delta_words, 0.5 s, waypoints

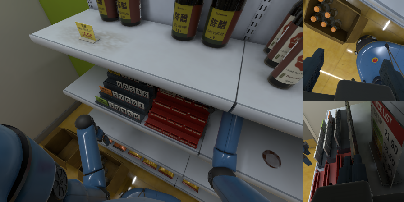R 144 465 445, -82 34 46, 48 0 88, 4. L -306 771 320, 0 100 0, 99 0 -15, 94. Base. Head 13 51. Camera 1556, 0 77 63, 100 0 0

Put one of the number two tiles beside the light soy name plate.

R down 2 tipaway 0 open 15 L right 0 B500500500
